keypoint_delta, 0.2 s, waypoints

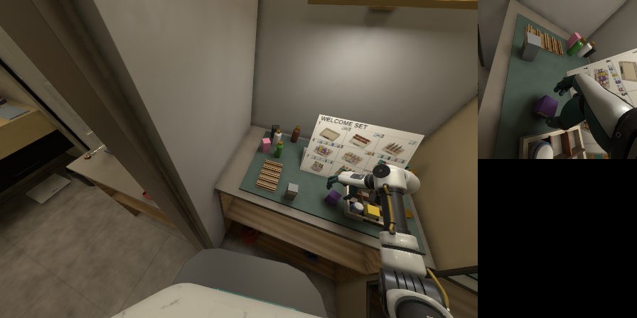R 433 623 355, 0 100 1, -62 0 78, 57, tips 15 10 125, 24 83 126, 7 83 126, -10 40 66, -21 39 59. Base. Camera 717, 0 75 66, 100 0 0

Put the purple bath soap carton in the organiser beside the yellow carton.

R500520498504500498496500502t499500500m500500500r500500500l500500499
